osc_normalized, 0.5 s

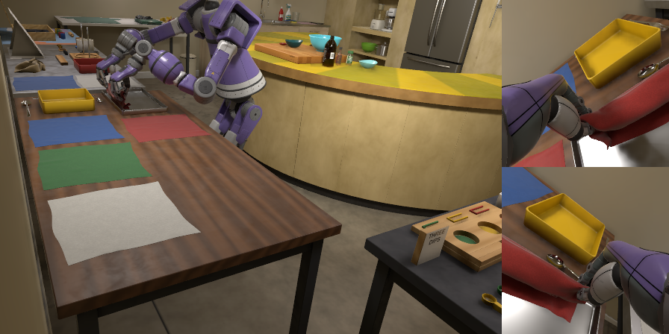R 528 -111 941, 0 0 -100, 100 0 0, 0, tips 14 36 125, 24 49 125, 5 50 126, -10 43 55. L 525 107 942, 1 0 -100, -100 0 -1, 0, tips 14 -35 125, 24 -47 124, 6 -48 125, -10 -43 56. Base. Camera 929 1772 1409, -50 -76 -41, -86 51 8

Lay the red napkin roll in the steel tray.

[-0.143, -0.005, -0.092, 0.000, 0.000, 0.000, 1.00, 0.000, 0.000, 0.000, 0.000, 0.000, 0.000, 0.000, 0.000, 0.000, 0.000, 0.000, 0.000, -0.146, 0.003, -0.085, 0.000, 0.000, 0.000, 1.00, 0.000, 0.000, 0.000, 0.000, 0.000, 0.000, 0.000, 0.000, 0.000, 0.000, 0.000, 0.000, 0.000, 0.000, 0.000]
